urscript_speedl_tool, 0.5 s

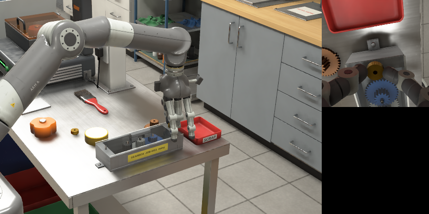R 57 834 1577, 0 100 0, 35 0 -94, 21, tips 0 -24 175, 30 95 176, 0 21 177, -30 94 176. Camera 919, 1 44 90, 100 -2 0

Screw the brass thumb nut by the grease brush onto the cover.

speedl(in_tool([-0.001, -0.001, 0.000, 0.00, 0.01, 1.42]), a=5)
rq_move(245)
set_thumb([0.000, 0.000, 0.000])
set_index([0.000, 0.000, 0.000])
set_middle([0.000, 0.000, 0.000])
set_ring([0.000, 0.000, 0.000])
